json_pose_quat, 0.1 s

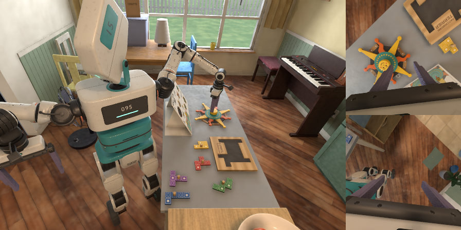R 239 -370 320, 0 0 -100, 0 -100 0, 128. L 54 645 152, 0 1 -100, 49 -87 -1, 70. Base. Camera 791 -174 917, -66 42 -62, 52 86 3
{"right": {"position": [0.239, -0.370, 0.320], "rotation": [0.000, 1.000, 0.000, 0.000], "gripper": 0.128}, "left": {"position": [0.054, 0.645, 0.152], "rotation": [0.007, -0.967, -0.256, 0.000], "gripper": 0.070}, "base": [0.000, 0.000, 0.000]}

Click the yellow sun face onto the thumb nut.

{"left": {"position": [0.064, 0.633, 0.152], "rotation": [0.001, -0.967, -0.256, -0.001]}}
